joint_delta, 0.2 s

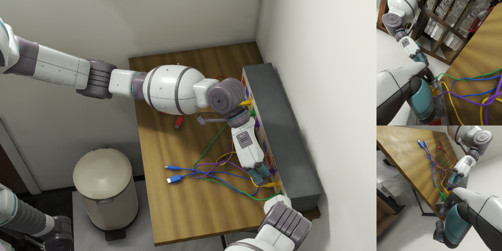R joints 90 53 -90 96 86 -45 -60, 752 -225 93, 44 -18 -88, 1 98 -19, 5, tips 24 40 133, 26 77 135, 9 54 93. L joints 47 21 -35 94 61 -62 -63, 736 -22 53, 45 -15 -88, 1 99 -17, 12, tips 23 -35 134, 26 -81 136, 8 -54 92. Torso joints 534. Base. Camera 418 -640 1205, 10 58 -81, 98 -18 -1

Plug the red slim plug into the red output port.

R501501500502499500501501t500500500i500500500m500500500 L482516510557461493565499t500500499i500500500m500499501 B500500500
